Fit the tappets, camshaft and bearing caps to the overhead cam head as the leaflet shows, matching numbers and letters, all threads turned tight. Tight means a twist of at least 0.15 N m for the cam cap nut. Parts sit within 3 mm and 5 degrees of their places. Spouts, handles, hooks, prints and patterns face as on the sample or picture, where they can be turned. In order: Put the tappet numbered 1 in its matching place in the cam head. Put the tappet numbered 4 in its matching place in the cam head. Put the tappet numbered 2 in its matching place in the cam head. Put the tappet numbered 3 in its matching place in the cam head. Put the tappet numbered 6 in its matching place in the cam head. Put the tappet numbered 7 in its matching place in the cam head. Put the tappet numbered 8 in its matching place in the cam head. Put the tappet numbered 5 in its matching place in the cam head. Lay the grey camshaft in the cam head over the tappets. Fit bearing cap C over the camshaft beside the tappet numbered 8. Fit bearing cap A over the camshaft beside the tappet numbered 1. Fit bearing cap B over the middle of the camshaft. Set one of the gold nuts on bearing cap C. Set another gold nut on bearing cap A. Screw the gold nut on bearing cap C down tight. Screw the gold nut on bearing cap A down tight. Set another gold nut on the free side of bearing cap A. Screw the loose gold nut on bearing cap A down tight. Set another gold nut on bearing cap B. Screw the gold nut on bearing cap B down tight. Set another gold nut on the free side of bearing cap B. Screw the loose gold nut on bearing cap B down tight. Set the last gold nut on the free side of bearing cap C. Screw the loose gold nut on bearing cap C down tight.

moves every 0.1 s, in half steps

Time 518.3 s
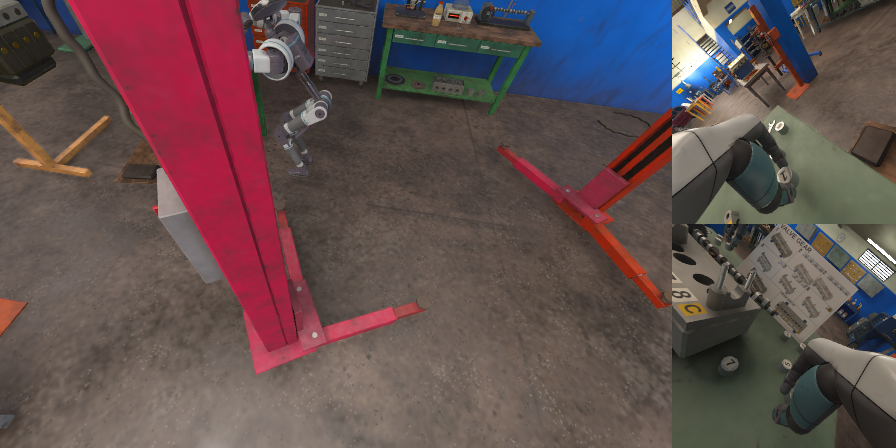C553 R306767905499600510400500491009t522537654i523578655m509554593e425720970 L189772762509600495543500590013t522466653i523420655m509445579e291708725

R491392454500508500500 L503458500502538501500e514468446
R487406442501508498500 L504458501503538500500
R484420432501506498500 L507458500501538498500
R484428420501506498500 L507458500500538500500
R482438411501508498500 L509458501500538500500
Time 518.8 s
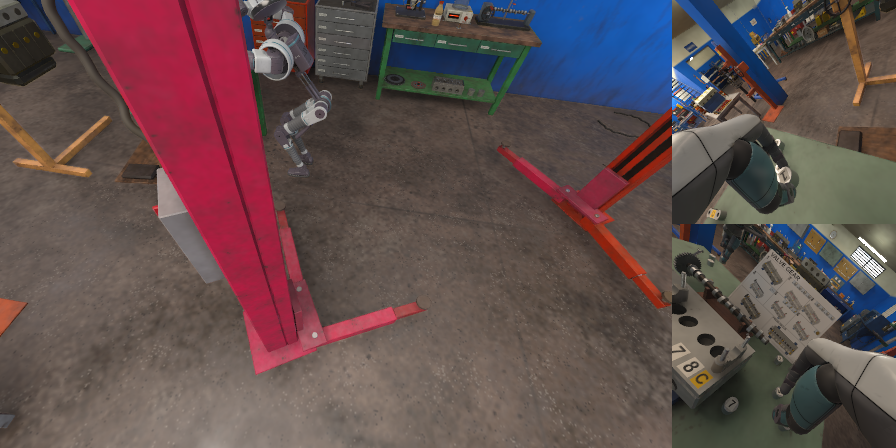C553 R303742889500600510400500497009t522537654i523578655m509554593e403719968 L190760762507600493572500570013t522466653i523420655m509445579e295701711

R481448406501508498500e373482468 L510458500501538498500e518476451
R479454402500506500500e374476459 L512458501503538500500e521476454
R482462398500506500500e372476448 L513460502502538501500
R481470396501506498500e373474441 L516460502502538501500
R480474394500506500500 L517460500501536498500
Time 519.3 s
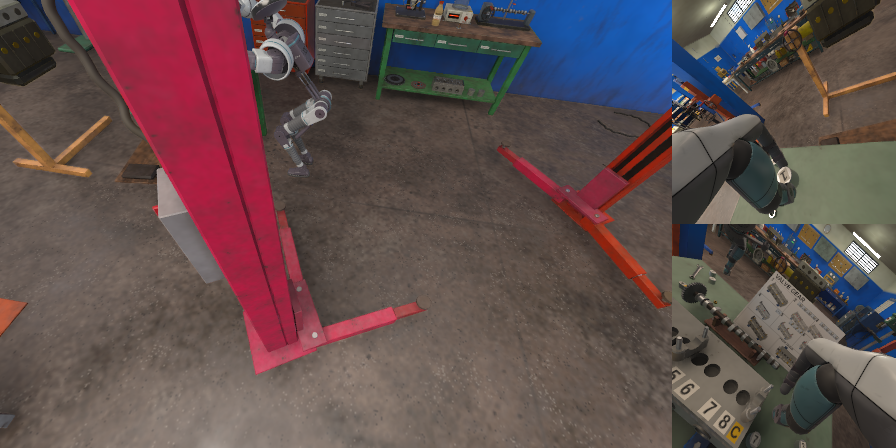C553 R298731863501600510400500504009t522537654i523578655m509554593e369713956 L194749763503600491592501540013t522466653i523420655m509445579e301695699

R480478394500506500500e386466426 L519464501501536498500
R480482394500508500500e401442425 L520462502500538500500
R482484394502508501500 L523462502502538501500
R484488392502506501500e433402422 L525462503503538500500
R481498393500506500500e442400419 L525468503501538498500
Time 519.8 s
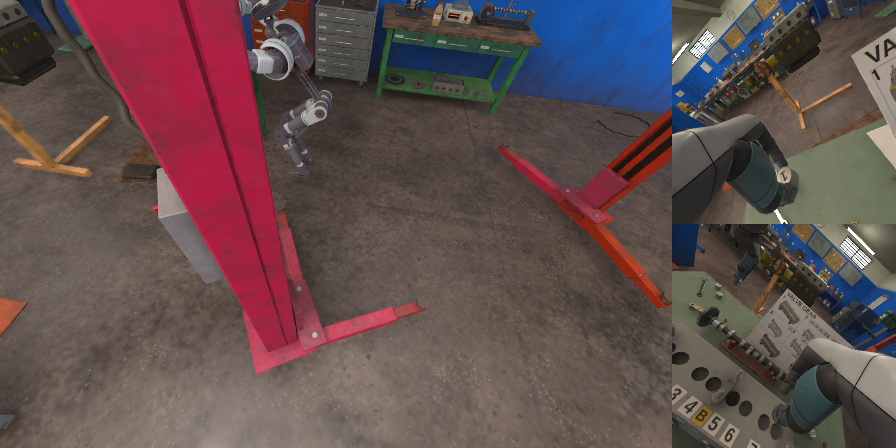C553 R293727834501599510401500510009t522537654i523578655m509554593e343697935 L199739763500600490600500506013t522466653i523420655m509445579e306693688

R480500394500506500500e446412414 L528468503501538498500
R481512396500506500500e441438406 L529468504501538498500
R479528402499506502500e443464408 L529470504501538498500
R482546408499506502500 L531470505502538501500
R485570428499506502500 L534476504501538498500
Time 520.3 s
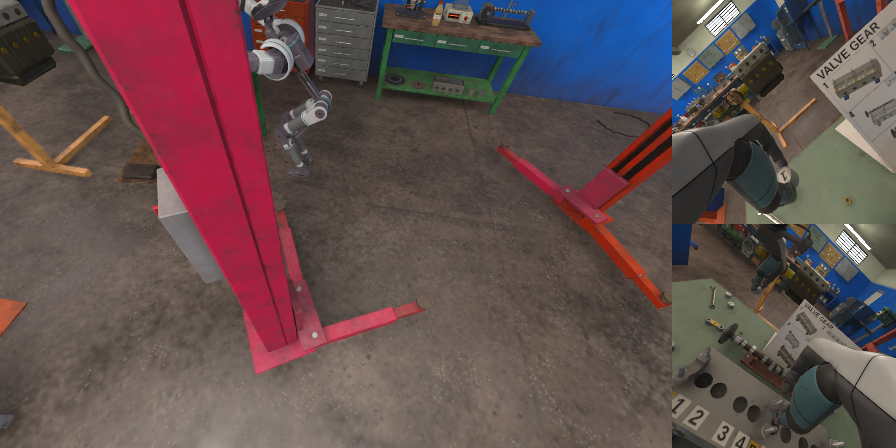C553 R287732807502599510401501516009t522537654i523578655m509554593e327683911 L207731765497599490596500471013t522466653i523420655m509445579e312693679

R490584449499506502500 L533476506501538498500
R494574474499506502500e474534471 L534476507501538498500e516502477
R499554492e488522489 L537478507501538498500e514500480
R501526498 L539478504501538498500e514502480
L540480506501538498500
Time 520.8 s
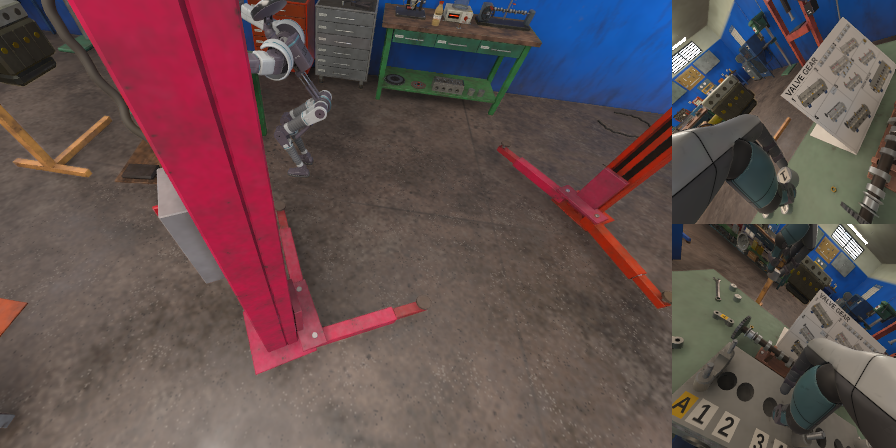C553 R286748799502599510402500520009t522537654i523578655m509554593e321691903 L216725766494599492579500439013t522466653i523420655m509445579e316694673

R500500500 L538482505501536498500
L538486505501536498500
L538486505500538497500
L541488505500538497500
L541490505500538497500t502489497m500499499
